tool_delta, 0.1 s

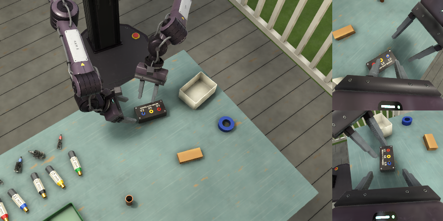R -52 1272 708, 64 73 24, 35 0 -94, 85. L 14 1252 756, -14 85 -51, -96 0 28, 40. Camera 2116, 6 87 49, 100 -7 0

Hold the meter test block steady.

R498500506500500500491 L500500507500500500478
